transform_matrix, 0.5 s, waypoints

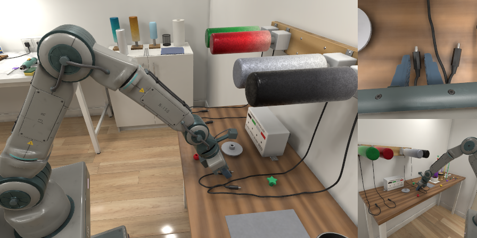R 638 -78 796, 50 -9 -86, -19 -98 -1, 22. Camera 334 -501 1344, 27 79 -55, 94 -34 -3
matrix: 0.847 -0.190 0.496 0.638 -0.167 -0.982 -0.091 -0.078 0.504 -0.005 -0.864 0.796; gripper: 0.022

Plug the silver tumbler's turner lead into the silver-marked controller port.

matrix: 0.848 -0.192 0.494 0.650 -0.170 -0.981 -0.091 -0.069 0.502 -0.007 -0.865 0.810; gripper: 0.000
